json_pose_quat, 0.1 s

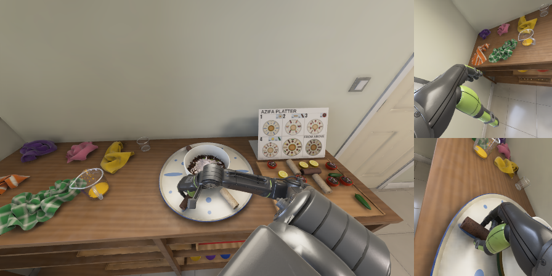R 388 -200 42, 0 0 -100, 92 39 0, 17, tips 15 23 124, 15 66 125, 7 44 69, -10 41 61, -22 40 55. L 291 440 468, 0 0 -100, -100 0 0, 96, tips 15 12 123, 21 -106 124, 4 -106 125, -13 -107 122, -28 -104 102. Base. Head -40 37. Camera 87 -55 614, 61 -51 -60, -64 -77 0
{"right": {"position": [0.388, -0.200, 0.042], "rotation": [0.001, 0.550, 0.835, -0.001], "gripper": 0.017, "thumb": [0.015, 0.023, 0.124], "index": [0.015, 0.066, 0.125], "middle": [0.007, 0.044, 0.069], "ring": [-0.010, 0.041, 0.061], "little": [-0.022, 0.040, 0.055]}, "left": {"position": [0.291, 0.440, 0.468], "rotation": [0.001, 0.707, -0.707, 0.000], "gripper": 0.096, "thumb": [0.015, 0.012, 0.123], "index": [0.021, -0.106, 0.124], "middle": [0.004, -0.106, 0.125], "ring": [-0.013, -0.107, 0.122], "little": [-0.028, -0.104, 0.102]}, "base": [0.000, 0.000, 0.000], "head": [-0.698, 0.649]}

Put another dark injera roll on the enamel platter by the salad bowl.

{"right": {"position": [0.388, -0.200, 0.030], "rotation": [0.002, 0.551, 0.835, 0.000], "gripper": 0.002, "thumb": [0.015, 0.026, 0.123], "index": [0.015, 0.062, 0.124], "ring": [-0.010, 0.040, 0.061], "little": [-0.021, 0.040, 0.055]}}
